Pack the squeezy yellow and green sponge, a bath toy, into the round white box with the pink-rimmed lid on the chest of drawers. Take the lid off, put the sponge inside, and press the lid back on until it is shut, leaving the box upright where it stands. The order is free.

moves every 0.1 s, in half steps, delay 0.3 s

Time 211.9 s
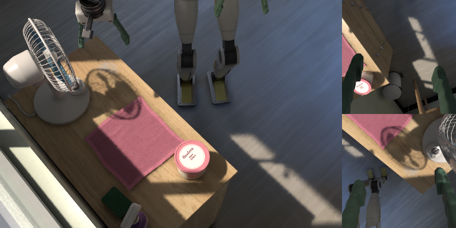C564 R439760438500600500400500494124e391667492 L542739449500600500600500507124e610652478

hold
R501502498498498499500 L500502500502498501500
R503504497496496499500e499496507 L500502497504496501500
R504508493490490500500e497492516 L498506493507490501500
R506512489484484497500e488500521 L496508492512482502500e492510488
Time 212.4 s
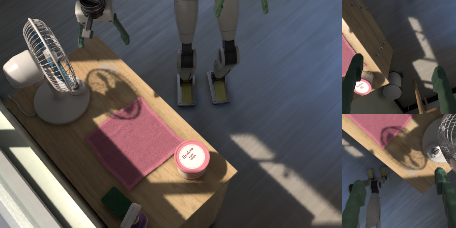C564 R439760438500600500400500493124e391667492 L542739449500600500600500507124e610652478

R509516486480480496500 L495512491517476504500e492508491
R510520485477476494500 L493514486522474505500e493514484
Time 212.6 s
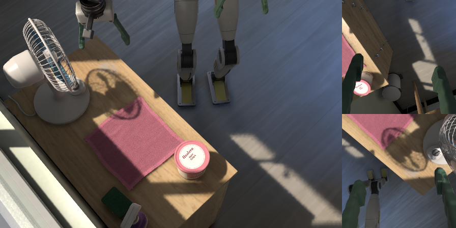C564 R440760438500600497400500491124e391667493 L542740448499600502600500509124e610653478

R510522482475474492500 L493516484522472505500
R510524482472476493500 L492518481521470507500
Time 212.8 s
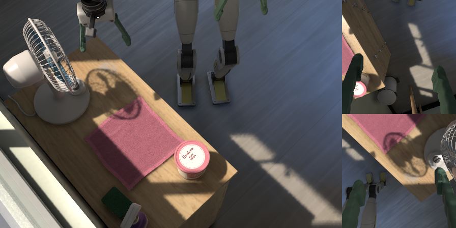C564 R440762436502600491401500485124e390666495 L542741447498600507599501517124e610654476

R511524483472476490500 L492520481521470509500
R511522486473476488500 L492520481521470509500
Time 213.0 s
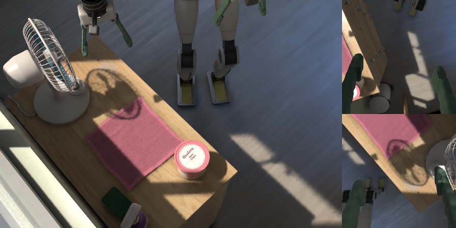C564 R442764435505598483403501475124e387669497 L541742446495599515596501527124e609655475

R510522488473478488500 L492522478520470511500
R509524489472478487500 L491524477520472511500
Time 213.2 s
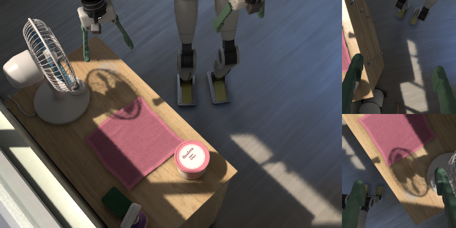C564 R443767433510596473406500467124e382674499 L540744444491597522593500538124e609659471

R509526489473478486500e444624542 L489526475520472514500
R509526489473480483500e448646551 L487526471519470515500
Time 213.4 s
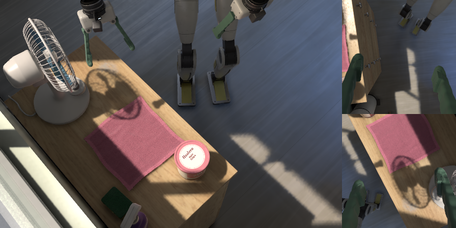C564 R444769431517592465409501458124e376682503 L539747442485595528588500548124e611664467

R508526491474484484500e460648552 L489528470517472514500
R506524492474486484500 L490526471514474514500
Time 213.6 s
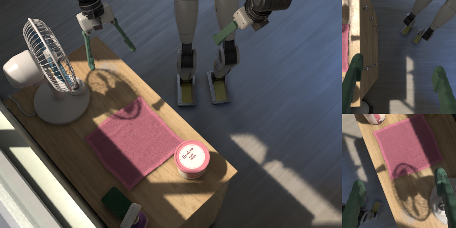C564 R445771430524587457413500451124e370692507 L538749439477591533582500557124e613669463

R507526495476488482500 L490528471511474515500
R509526495475490480500e504644571 L490530468511474515500
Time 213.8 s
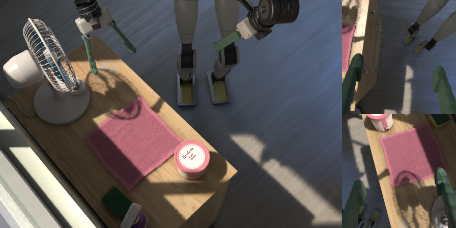C564 R446774429533581451417501444124e365707512 L537752436468588536575500566124e617676460

R509532495475494480500e516634578 L488536464513474516500
R510540490472500480500e529634588 L486540457513472519500
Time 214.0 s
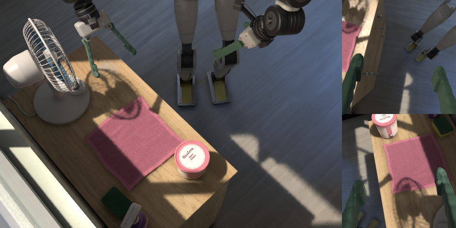C564 R446777428540574446420500440124e362723518 L536755433460584538569500573124e621682457

R517548486471506479500e547638585 L484542453512470520500
R529554474476512482500e558634555 L486544455509472520500
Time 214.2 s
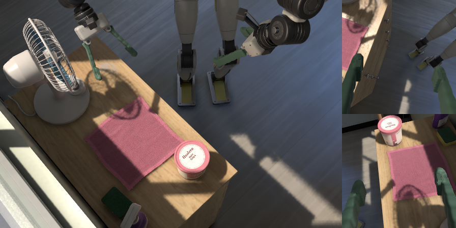C564 R447780428548565441422501437124e362739525 L535759429453580537562500579124e625689455

R539558465480516486500e567626526 L487546453508474519500
R551558451486516491500e568614493 L485548446509472520500
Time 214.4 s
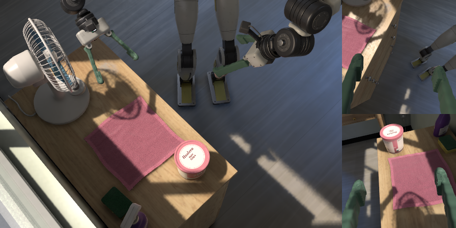C564 R449785426552555435422500438124e365753534 L533763424443574536553500585124e629697453

R558560442492514494500e574608467 L481556441508470522500
R565556434497510497500e574596444 L481562432505470522500
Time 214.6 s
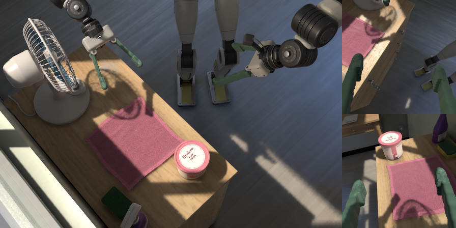C564 R452791423552546428419500442124e371767541 L531768420435569532544500590124e633706452

R569552432500506500500e576584433 L480566429505470522500
R568548429502502501500 L480566427504470524500
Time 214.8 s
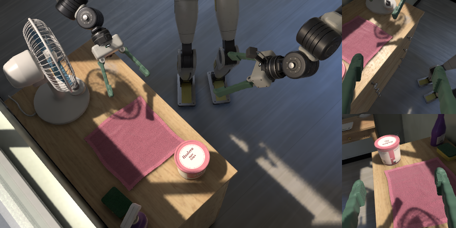C564 R458797418549541423415500447124e378779541 L529773414427563527534500594124e636715451

R568548429503500503500 L479570425502470525500
R570546428503498503500 L477570421501468524500
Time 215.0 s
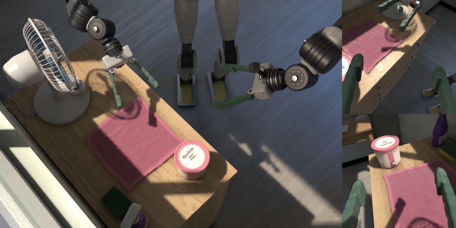C564 R465803411546540421414500449124e386790535 L527780406420556520524500597124e637725451

R568544427503496503500 L478572420499468523500
R567542425505494504500 L478568420498470524500
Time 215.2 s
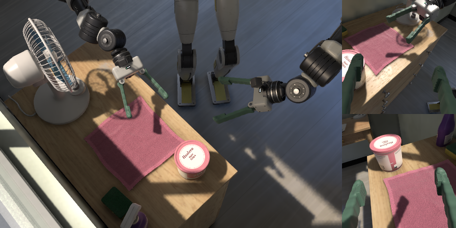C564 R472809403546541421413500450124e395798528 L525787398413549512514500599124e637734452

R565542427505494504500 L477566421497470523500
R562538431503492503500 L480558429495470522500
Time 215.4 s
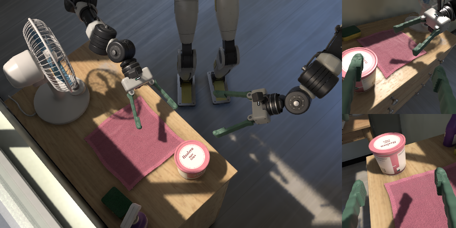C564 R480814395546542422414500449124e403804520 L523795390409541502502499600124e635744453

R554534441503492503500 L483548439495472519500
R537522455 L487534456496480515500
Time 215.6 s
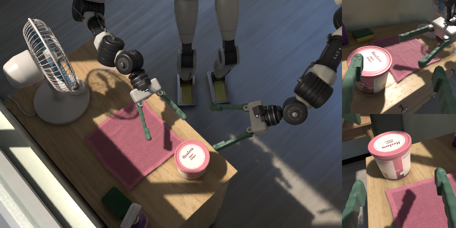C564 R488818387548544424415500447124e410807511 L521802381406533493492499600124e631753454

R521514471502498501500 L489520473495488509500
R510508485 L494508485496492505500
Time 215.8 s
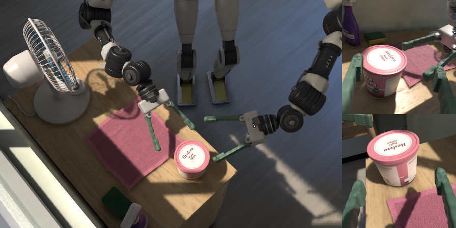C564 R494822380550545426417500444124e417808504 L519809374405525482482499598124e626761455

hold
hold
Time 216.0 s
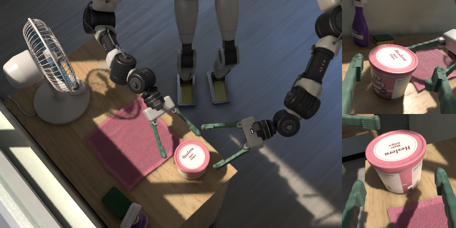C564 R498825376550546427418500443124e421808498 L518812370405521476476499597124e622767457

hold
hold
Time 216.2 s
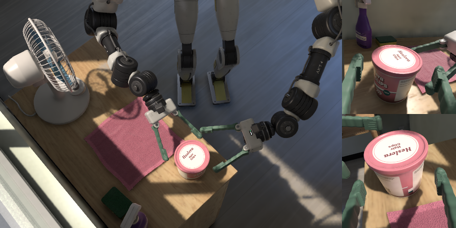C564 R499825375551546427418500443124e423808496 L517813368405519474474500596124e620769457

hold
hold
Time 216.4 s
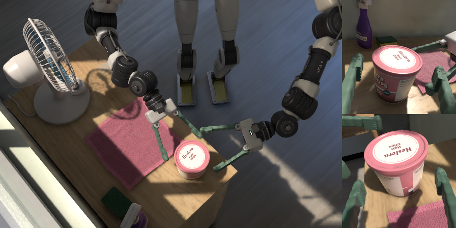C564 R499825375550546427418500443124e423808496 L518813369405519474473500596124e620769457

R497500500
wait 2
R504504493 L491502498
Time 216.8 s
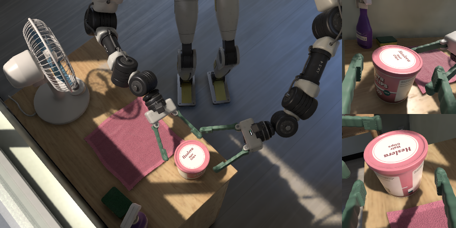C564 R499825375550546427418500443124e423808496 L517813368405519474473500596124e620769457

R510510485 L481504495
R518518476 L471508491
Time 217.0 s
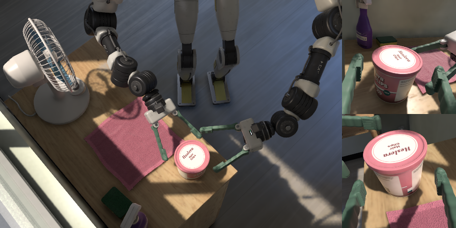C564 R499825375550546427418500443124e423808496 L517813369405519474473500596124e620769457

R524522468 L463510488
R525522463 L460510488
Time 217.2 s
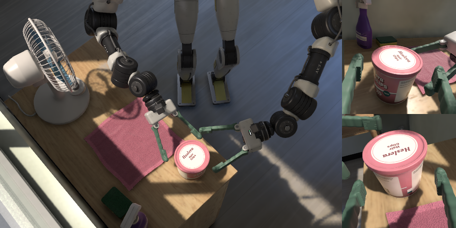C564 R499826374550546427418500443124e423808496 L516813368405519474473500596124e619769457

R524522465 L462508489
R519518474 L468508492
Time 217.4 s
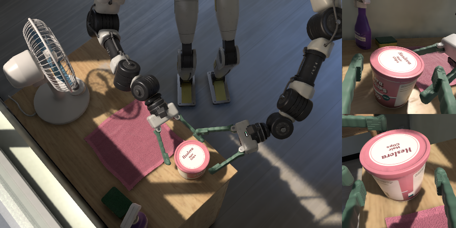C564 R501828371551546427418500443124e425808494 L513814367405519474474500596124e616769456

R512514482 L478506492
L488504495
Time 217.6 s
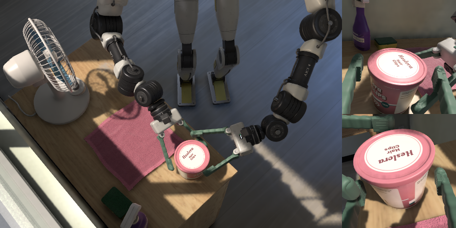C564 R504831367551546427418500443124e428808491 L509815366405519474474500596124e609768455

hold
R500500500
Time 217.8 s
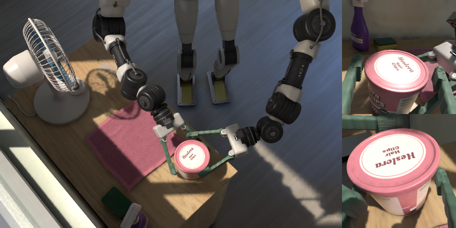C564 R506833364551546427418500443124e431807489 L506816365405519474474500596124e604768455

R500500500500500500470
hold
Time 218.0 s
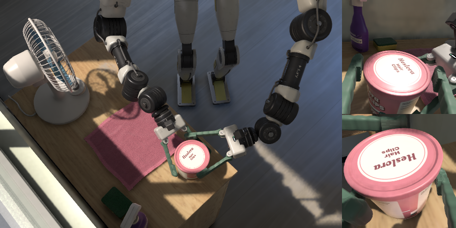C564 R506833363551546427418500443124e432807488 L504816365405519474474500596124e601768455

hold
hold
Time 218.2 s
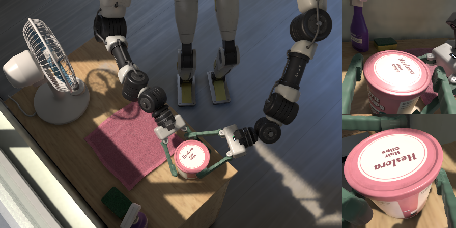C564 R506833363550546427418500443124e432807488 L505816365405519474473500596124e601768455

hold
hold
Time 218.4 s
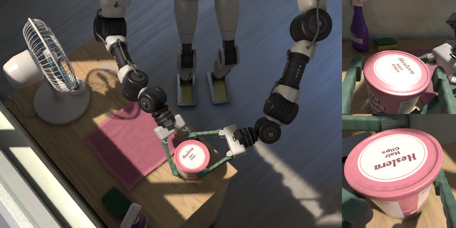C564 R506833363551546427418500443112e432807488 L505816365405519474473500596124e601768455

L500500500500500500484
hold
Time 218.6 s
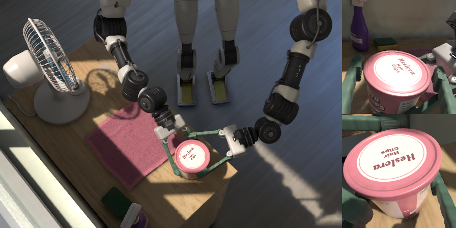C564 R506833363551546427418500443103e432807488 L505816365405519474473500596124e601768455

hold
hold
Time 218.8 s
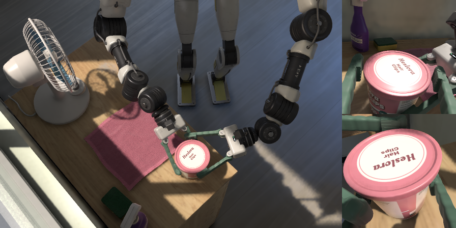C564 R506833363551546427418500443099e432807488 L505816365405519474473500596124e601768455

hold
hold
